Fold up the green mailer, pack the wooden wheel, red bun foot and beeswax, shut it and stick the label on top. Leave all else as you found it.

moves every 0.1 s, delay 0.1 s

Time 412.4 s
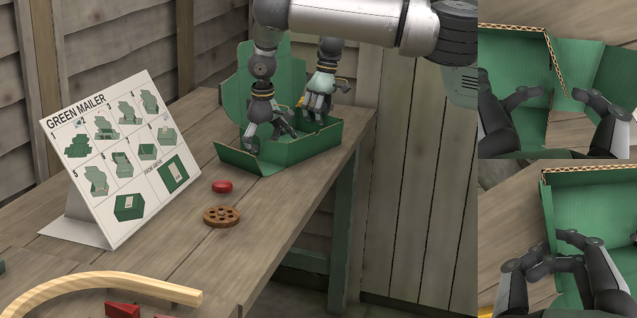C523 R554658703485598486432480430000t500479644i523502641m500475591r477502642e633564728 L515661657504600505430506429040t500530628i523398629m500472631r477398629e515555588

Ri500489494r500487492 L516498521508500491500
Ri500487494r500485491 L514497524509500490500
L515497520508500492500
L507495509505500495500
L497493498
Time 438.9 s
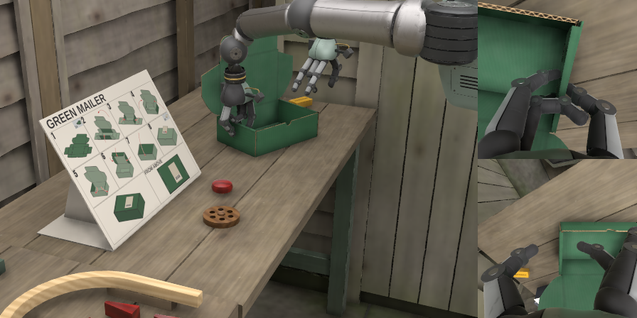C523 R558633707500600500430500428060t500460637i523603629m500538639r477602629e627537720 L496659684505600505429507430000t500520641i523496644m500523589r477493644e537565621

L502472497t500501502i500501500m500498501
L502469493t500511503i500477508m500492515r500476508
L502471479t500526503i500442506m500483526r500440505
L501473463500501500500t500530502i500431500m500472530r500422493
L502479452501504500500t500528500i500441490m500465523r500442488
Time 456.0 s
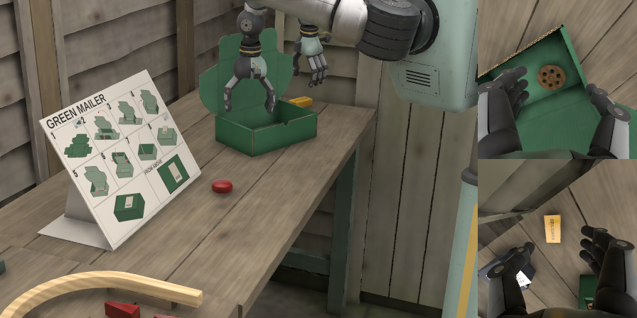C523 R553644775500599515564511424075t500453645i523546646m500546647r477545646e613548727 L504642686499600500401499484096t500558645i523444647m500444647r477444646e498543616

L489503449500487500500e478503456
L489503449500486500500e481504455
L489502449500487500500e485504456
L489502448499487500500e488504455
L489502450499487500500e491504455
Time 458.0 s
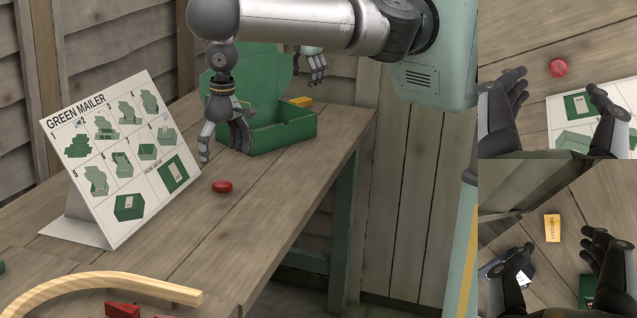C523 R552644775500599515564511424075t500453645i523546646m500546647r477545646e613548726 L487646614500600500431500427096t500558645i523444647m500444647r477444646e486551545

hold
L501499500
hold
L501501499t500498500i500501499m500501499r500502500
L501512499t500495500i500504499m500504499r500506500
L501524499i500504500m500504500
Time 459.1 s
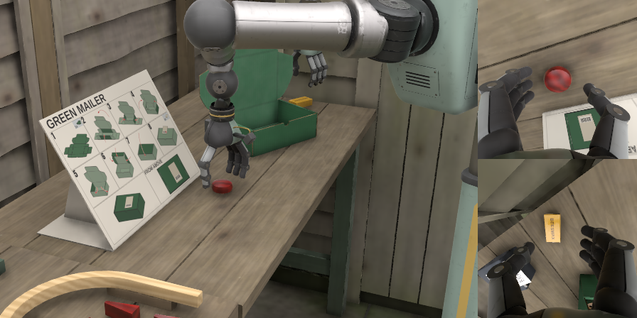C523 R552644775500599515564511424075t500453645i523546646m500546647r477545646e613549726 L487663614500600499431500427083t500553645i523453646m500452646r477454646e484556548

L501511499t500496500i500505500m500505500r500505500
Lt500495500i500505500m500505500r500505500
Lt500495500i500505500m500505500r500505500
Lt500495500i500505500m500505500r500505500
L501500500t500496500i500505500m500505500r500505500
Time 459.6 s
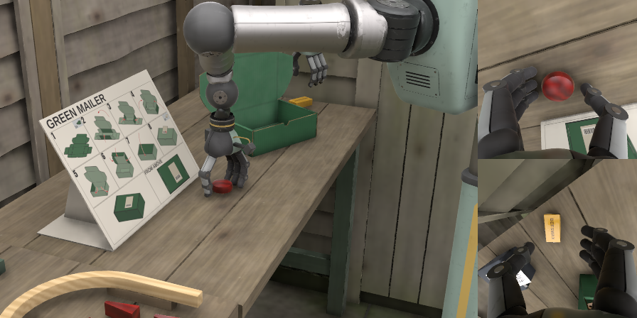C523 R552644775500599515564511424075t500453645i523546646m500546647r477545646e613549726 L487667613500600500431500427070t500547645i523460646m500459646r477461646e484558550

Lt500495500i500505500m500505500r500505500
Lt500495500i500505500m500505500r500505500
Lt500495500i500505500m500505500r500505500
Lt500495500i500505500m500505500r500505500
Lt500495500i500505500m500505500r500505500
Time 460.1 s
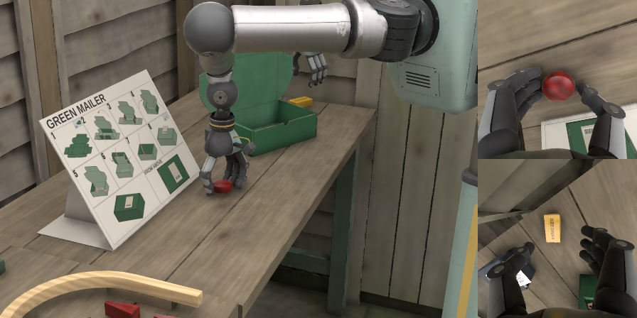C523 R552644775500599515564511424075t500453645i523546646m500546647r477545646e613549726 L487668614500600500431500427058t500541645i523466646m500465646r477467646e484559550

Lt500495500i500505500m500505500r500505500
Lt500495500i500505500m500505500r500505500
Lt500495500i500505500m500505500r500505500
Lt500499500i500505500m500501500r500504500
Lt500501500i500505500m500499500r500504500
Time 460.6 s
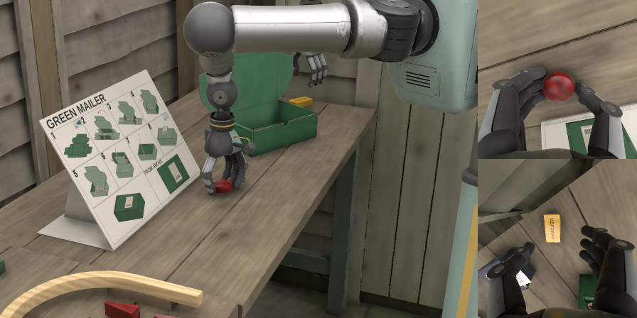C523 R552644775500599515564511424075t500453645i523546646m500546647r477545646e613549726 L487668614500600500431500427049t500536645i523473646m500469647r477474646e484559550

Lt500501500i500505500r500504500
Li500505500r500504500
Li500505500r500504500
Li500505500r500504500
Li500499500r500504500
L501498499t500498500i500501500r500499500
L501491499t500491498i500504499m500504499r500502499
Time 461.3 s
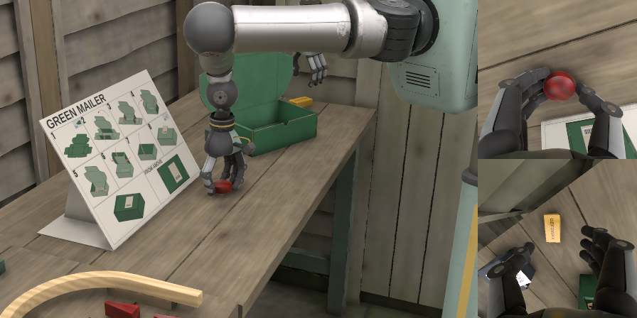C523 R552644775500599515564511424075t500453645i523546646m500546647r477545646e613549726 L487667614500600500431500427051t500538645i523479647m500469646r477480647e484559550

L501480500t500483497i500508498m500508499r500506498
L501465500t500479495i500511497m500510498r500510497
L502457500t500482495i500511496e503482495
L502471500t500481495i500514496m500512498r500510497
L501490500
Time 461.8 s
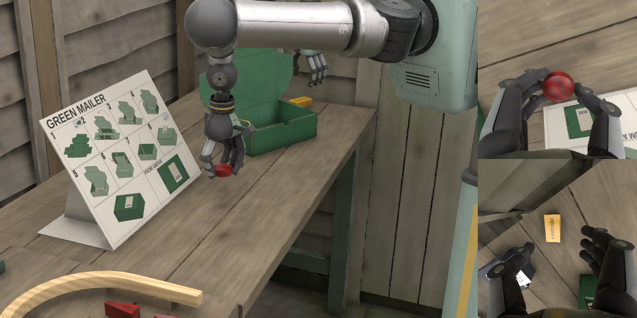C523 R552644775500599515564511424075t500453645i523546646m500546647r477545646e613549726 L487654613500600500431500427046t500533645i523479647m500470646r477481646e485553546

hold
Li500513496
hold
hold
hold
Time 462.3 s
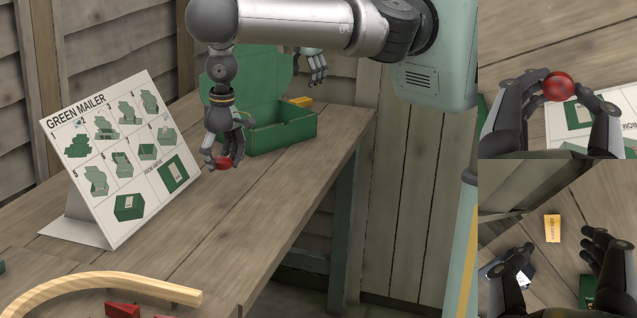C523 R552644775501599515564511424075t500453645i523546646m500546647r477545646e613549726 L487652613500600500431500427045t500533644i523479647m500470646r477482646e485552546

L502499500
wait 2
L501499500
hold
L503490505
L507475513
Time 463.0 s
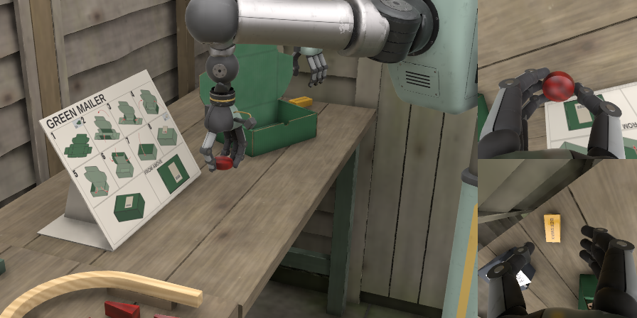C523 R552644775500599515564511424075t500453645i523546646m500546647r477545646e613549726 L487652614500600500431500427045t500533644i523479647m500470646r477482646e485552546

L513473525
L519484537
L523494545e495485553
L523497547e499482556
L522497546e503487555
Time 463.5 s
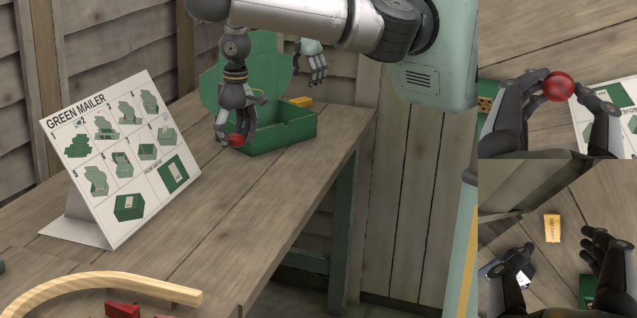C523 R552644775500599515564511424075t500453645i523546646m500546647r477545646e613549726 L496643632500600499431500427045t500533644i523479647m500470646r477482646e484546562

L523498545e505494552
L523497544e508498551
L523497545e510498548
L523498545
L522497545
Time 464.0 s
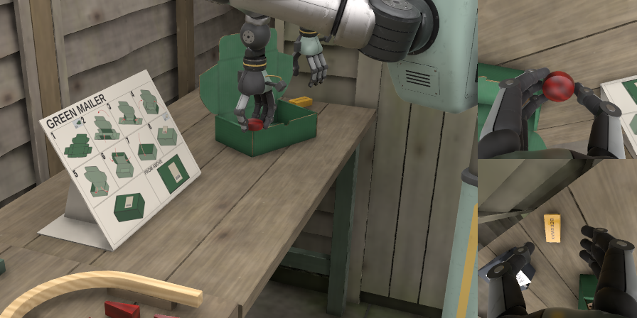C523 R552644775500599515564511424075t500453645i523546646m500546647r477545646e613548726 L508642658500600499431500427045t500533644i523479647m500470646r477482646e487541590

L522497545
L522497545
L522498545
L522499545e528503543
L519510537e527508538
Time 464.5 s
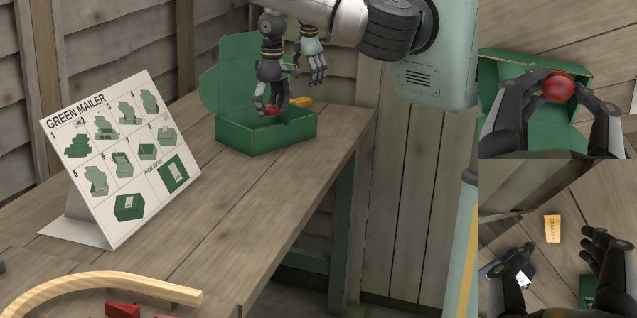C523 R553644775500599515564511424075t500453645i523546646m500546647r477545646e613548726 L520642683500600499431500427045t500533644i523479647m500470646r477482646e498543615

L514526527
L508540515
L502547505
L499542499
L500528498
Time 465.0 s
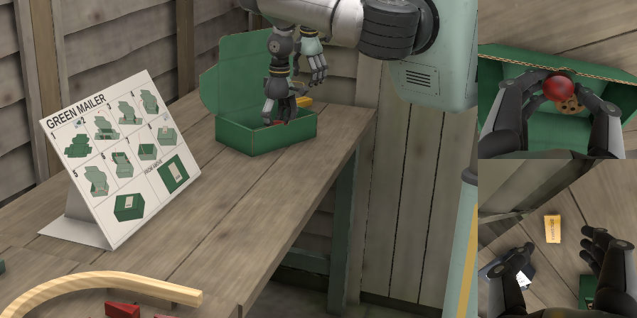C523 R553644775500599515564511424075t500453645i523546646m500546647r477545646e613548727 L526660694500600499431500427045t500533644i523479647m500470646r477482646e508554630

L501514498
L500507498
L500504498
hold
hold
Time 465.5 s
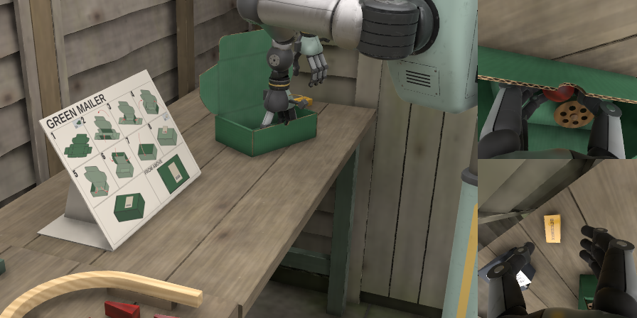C523 R553644775500599515564511424075t500453645i523546646m500546647r477545646e613548727 L526667694500600500431500427045t500533644i523479647m500470646r477482646e508560630

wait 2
R498511503500501500500t500503500i500496500m500497500r500496500 Lt500491498i500507498m500506499r500504499
R496523508500502500500t500504500i500495500m500495500r500495500e481529494 Lt500499500i500501500m500501500r500501500
R495529509500503500500t500504500i500495500m500495500r500495500 Lt500501500i500499500m500499500r500499500
R497529508t500504500i500495500m500495500r500495500 L500497499
R498529504501501501500t500504500i500495500m500495500r500495500e482535488 L500487499i500498500m500499500r500498500
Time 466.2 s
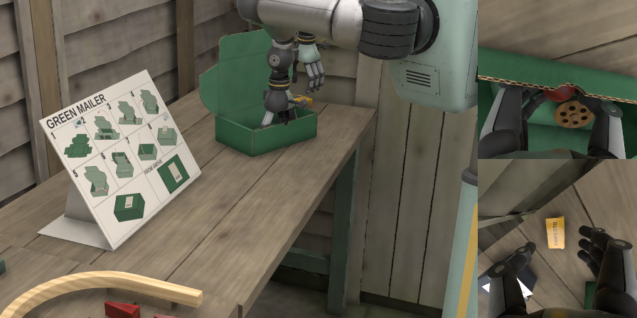C523 R551653778501599514562511422069t500455645i523542646m500542647r477541646e607557724 L526667694500600500431500427048t500536645i523479647m500470646r477481646e508560630

R500528501501501501500t500504500i500495500m500495500r500495500e484535488 L500474498t500501500m500498500
R502521498t500505500i500495500m500495500r500495500e488525489 L501460498t500504500i500495500m500495500r500494500
R501511498t500505500i500495500m500495500r500495500e491514492 L499451497500501500500t500509500i500487500m500491500r500485500
Rt500505500i500495500m500495500r500495500 L489449492500508500500t500509500i500483499r500482500
Rt500505500i500495500m500495500r500495500 L478455486500515500500t500506500i500488499m500496500e493467483
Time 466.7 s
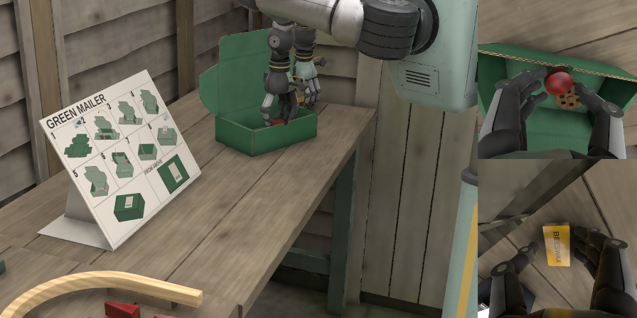C523 R550666780500599515561511421057t500461645i523535647m500535647r477535646e602570720 L525651694500600500431500428056t500539645i523472647m500465647r477475646e506550628

Rt500505500i500495500m500495500r500495500 L467465481499523500500t500501500i500494500r500493500e492466478
Rt500505500i500495500m500495500 L460474477499528500500t500499500e491471475
Rt500505500i500495500m500495500r500496501 L457478475500530500500t500498500e488480473
Rt500506500i500495500m500495500r500496501 L457480475500531500500t500497500e488487474
Rt500506500i500495500m500495500r500495500 L456480474499532500500e491487476
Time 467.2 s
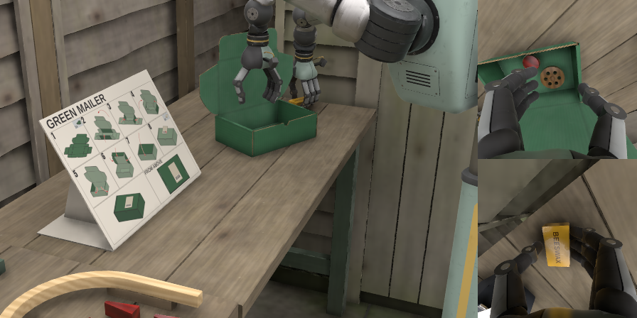C523 R550666780500599514561511421043t500467645i523528647m500528647r477530646e602570720 L507633684500600500406500465065t500543645i523460647m500461646r477462646e500533614

R502500498t500506500i500495500m500495500r500495500 L456480474499532500500e494485477
Rt500501500i500499500m500499500r500495500 L457480475500531500500e497484480
R503498498t500504499i500499500m500498500r500499500 L460482477500529500500
R502491498t500509498i500496499m500496499r500497499 L476488486500519500500
R502481498t500514496i500493498m500493498r500495498 L493496495
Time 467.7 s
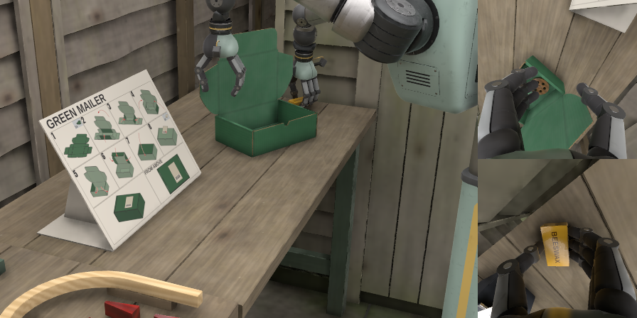C523 R550666780500599515561511421038t500470646i523525647m500526647r477526647e602570720 L483622670500600500403500522063t500541645i523461647m500461646r477461646e497524600

R504465493t500515496m500492498r500493498
R507456489i500492498m500491498r500492498
R506469491t500514496
R503489495
Ri500492498
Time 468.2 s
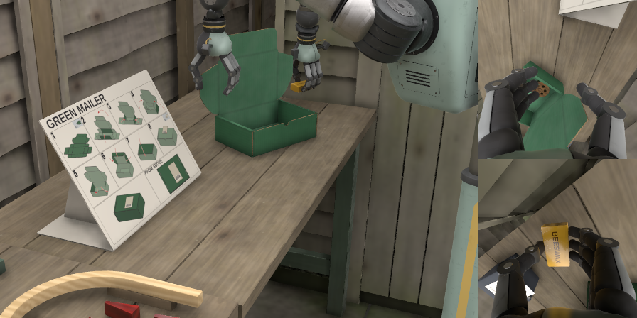C523 R551650777500599515561512421035t500472645i523525647m500525647r477526647e610557726 L481621669500600500404500528063t500541645i523461647m500461646r477461646e496524599

hold
hold
hold
hold
R502498497 L501498498
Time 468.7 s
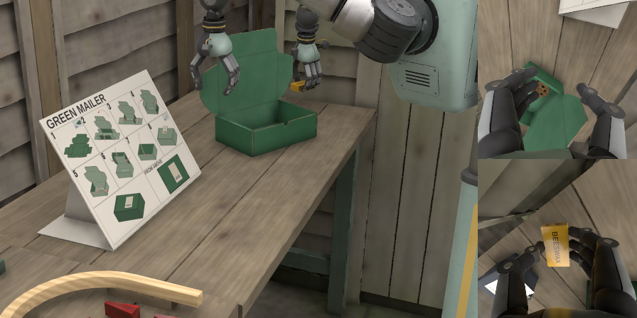C523 R551650777500599515561512421035t500472645i523525647m500525647r477526647e610557726 L481621669500600500404500528063t500541645i523461647m500461646r477461646e496524599

hold
hold
hold
R508487482
R515475465
